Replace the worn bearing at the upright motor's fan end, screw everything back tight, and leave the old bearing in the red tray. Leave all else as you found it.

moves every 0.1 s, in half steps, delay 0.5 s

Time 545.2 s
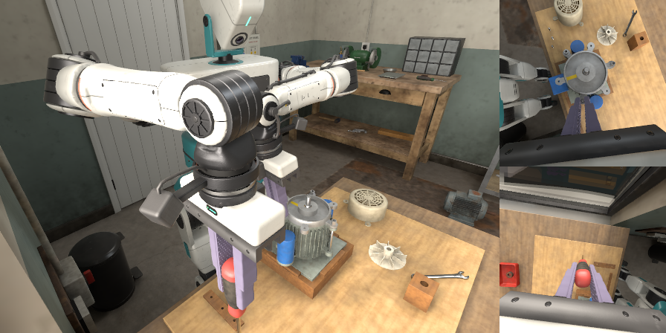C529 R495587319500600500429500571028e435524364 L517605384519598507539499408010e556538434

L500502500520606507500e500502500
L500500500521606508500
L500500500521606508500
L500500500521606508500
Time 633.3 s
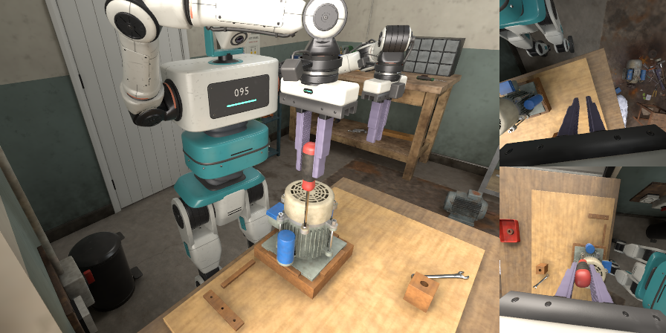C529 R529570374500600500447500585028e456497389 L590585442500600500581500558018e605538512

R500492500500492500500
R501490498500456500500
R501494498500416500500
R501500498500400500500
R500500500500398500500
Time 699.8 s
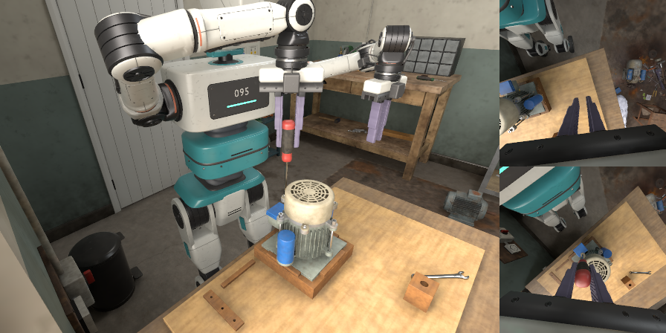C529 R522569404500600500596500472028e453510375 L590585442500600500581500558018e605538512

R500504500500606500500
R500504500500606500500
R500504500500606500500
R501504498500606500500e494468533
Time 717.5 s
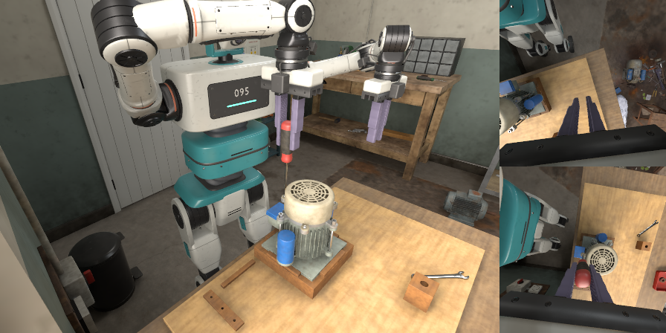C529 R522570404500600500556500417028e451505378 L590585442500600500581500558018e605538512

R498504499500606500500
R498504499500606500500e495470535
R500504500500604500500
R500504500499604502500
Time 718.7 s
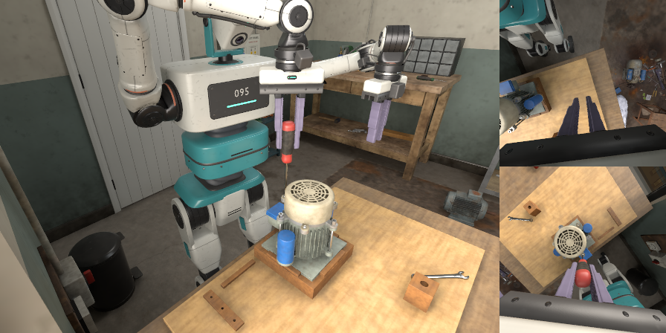C529 R522570403500600500402500522028e448488397 L590585442500600500581500558018e605538512

hold
R500498500
R500492500500494500500
R501490498500456500500
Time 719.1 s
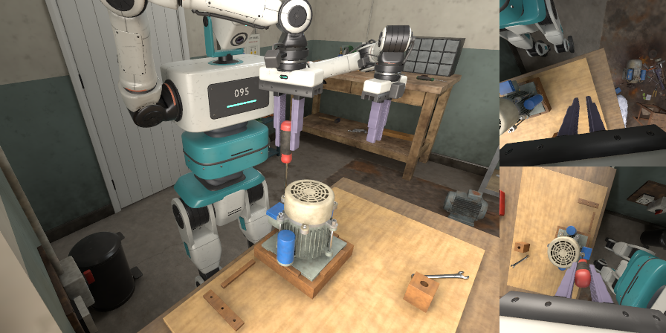C529 R522570403500600500422500563028e448488398 L590585442500600500581500558018e605538512

R501496498500416500500
R501500498502400501500
R500500500502398501500
R500500500500398500500
R502500501500398500500e504526471
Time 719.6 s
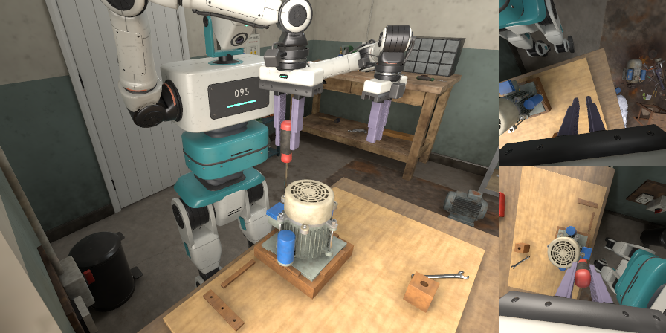C529 R522569403500600500419500558028e448489396 L590585442500600500581500558018e605538512

R502500501500398500500
R502500501500396500500
R500500500500396500500
R500500500502398501500e507528476
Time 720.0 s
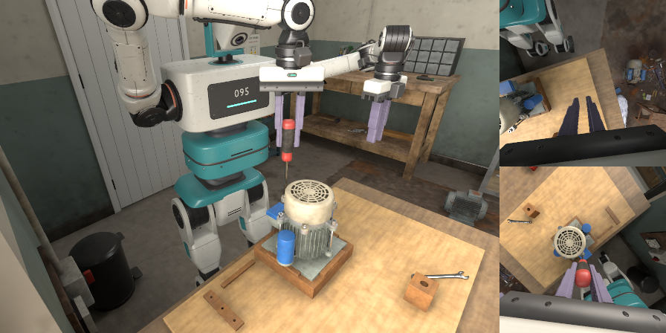C529 R522569403499600500401500486028e449496387 L590585442500600500581500558018e605538512

R500500503502398501500
R500500503500396500500
R500500500500396500500
R500500500502398501500e509526484
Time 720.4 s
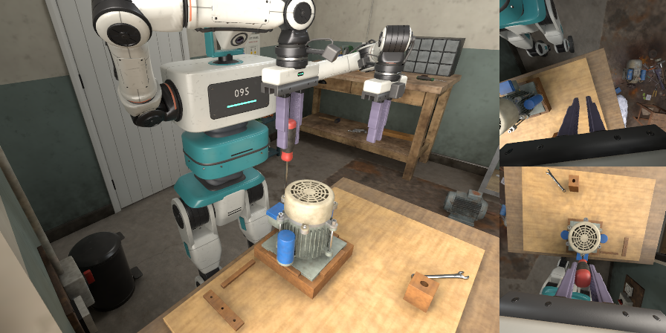C529 R522569403500600500441499419028e450502381 L590585442500600500581500558018e605538512

R499500502502398501500
R500500503500396500500
R500500500500396500500
R499500502500398500500e508524489
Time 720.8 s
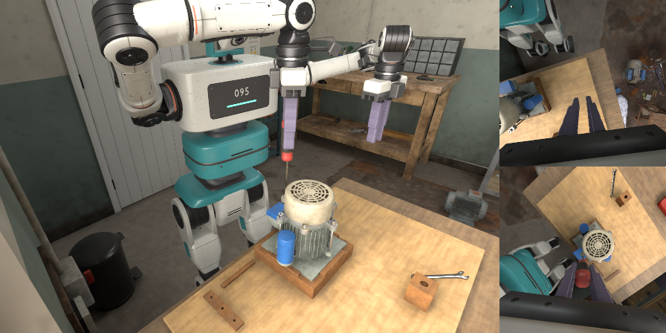C529 R522569403500600499516499401028e453509376 L590585442500600500581500558018e605538512

R499500502500398500500
R499500502500396500500e507518493
R498500499500396503500e501502498
R498500499499396502500
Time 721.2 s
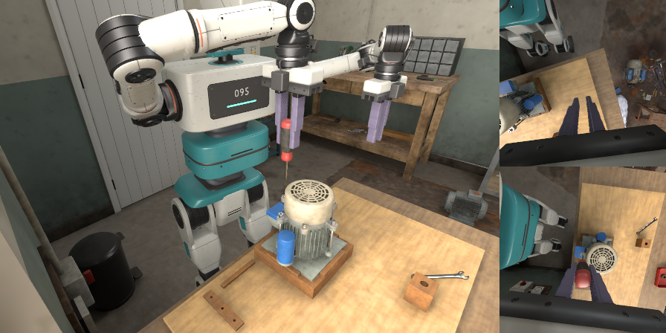C529 R522569404500600500581500442028e455515373 L590585442500600500581500558018e605538512

R500500500500396500500e498500499
R500502500500404500500e497498500
R498504499500442500500
R500510500500480500500
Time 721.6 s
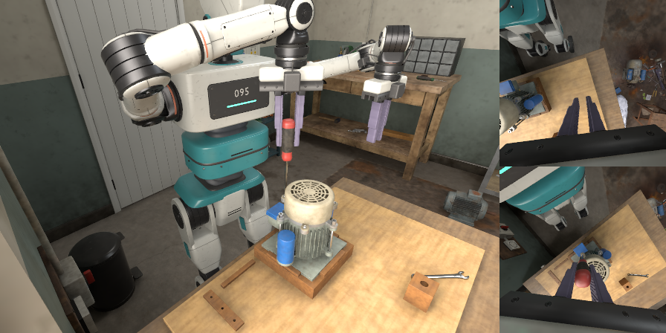C529 R522569404500600500599500517028e456518371 L590585442500600500581500558018e605538512

R500508500
R500504500500508500500
R500504500500548500500
R500504500500592500500e491478509
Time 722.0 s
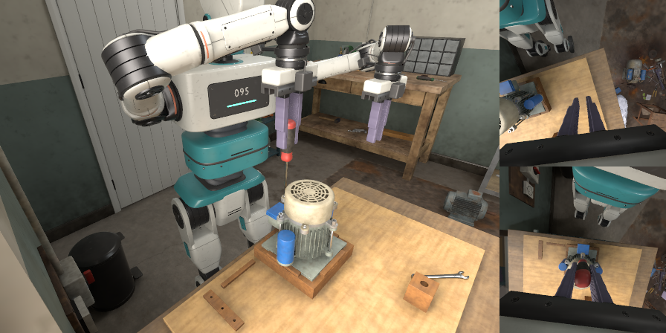C529 R522569404500600500562500578028e456519371 L590585442500600500581500558018e605538512

R502504501500610500500
R502504501500614500500e490470515
R502504501500614500500
R501504498500614500500
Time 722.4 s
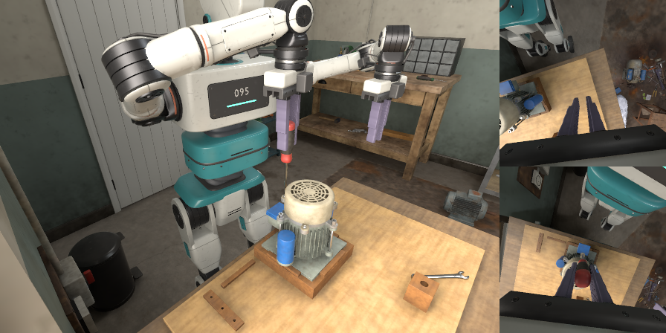C529 R522570404500600500565500576028e456519371 L590585442500600500581500558018e605538512

R501504498500614500500e487468518
R501504498500614500500
R500504500500614500500
R500504500500614500500
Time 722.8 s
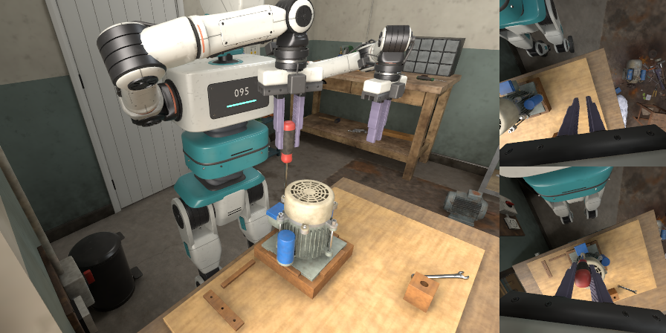C529 R522570404500600500600500505028e454513374 L590585442500600500581500558018e605538512

R501504498500614500500
R501504498500614500500
R500504500500614500500
R500504500500612500500
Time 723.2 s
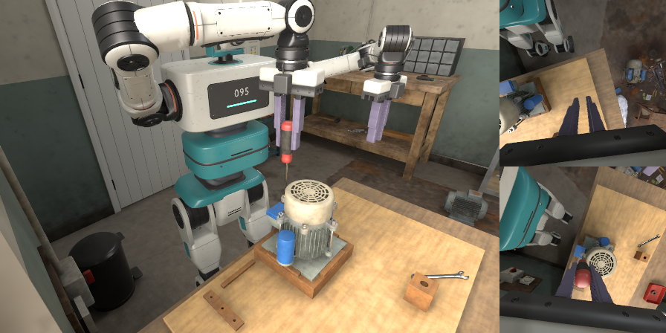C529 R522570404500600500569500427028e451506378 L590585442500600500581500558018e605538512

R500504500500612500500e493466534
R498504499500614500500
R500504500500614500500
R500504500499606502500e500468542
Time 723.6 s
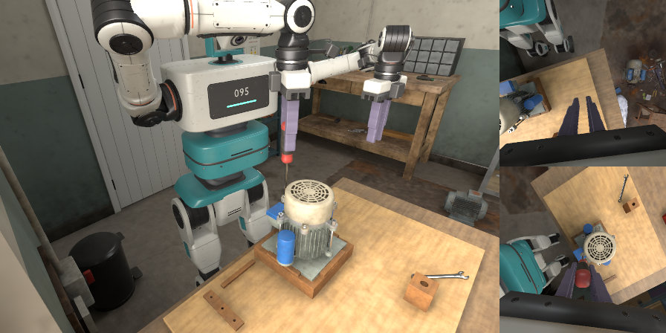C529 R522570403500600500489500401028e450500383 L590585442500600500581500558018e605538512

R500504500499568502500
hold
R500504500500506500500
hold
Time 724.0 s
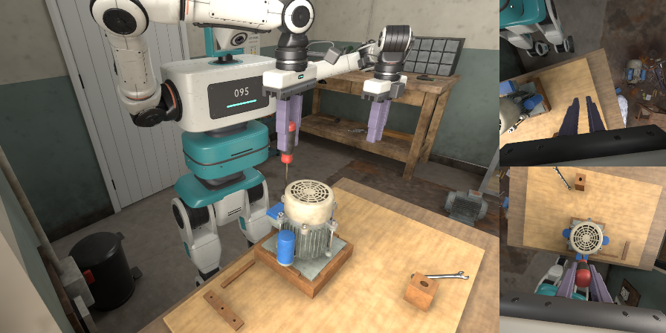C529 R522570403500600500418500443028e448493390 L590585442500600500581500558018e605538512

R500504500500510500500
R500504500500544500500
R498506499500582500500e499486522
R498506499500598500500e498490516
